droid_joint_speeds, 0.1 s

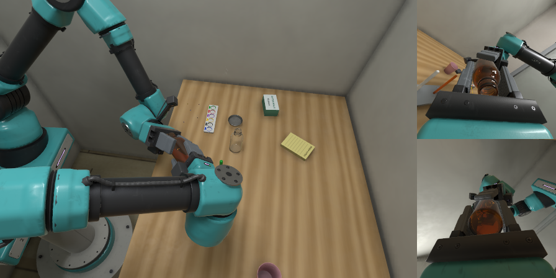R joints -8 49 67 52 88 -161, 659 -24 265, -35 89 -27, -54 -43 -72, 48. L joints -4 42 115 141 75 44, 638 4 266, 74 -61 27, -59 -42 69, 47. Camera 726 -351 780, -2 60 -80, 100 4 1

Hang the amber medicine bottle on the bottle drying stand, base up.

[0.01, 0.00, 0.01, 0.00, 0.00, -0.01, 0.60, 0.00, 0.00, 0.00, 0.00, 0.00, 0.00, 0.60]
